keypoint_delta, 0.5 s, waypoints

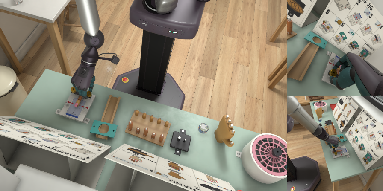R -165 889 563, 0 100 0, -39 0 -92, 10, tips 14 29 124, 16 64 125, 6 45 70, -10 42 62, -22 41 56. Base. Camera 942, 6 84 53, 100 -7 0

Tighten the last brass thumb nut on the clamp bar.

R501500500497499496501499504t485504500i516497500r500500500l500500500 B500500500
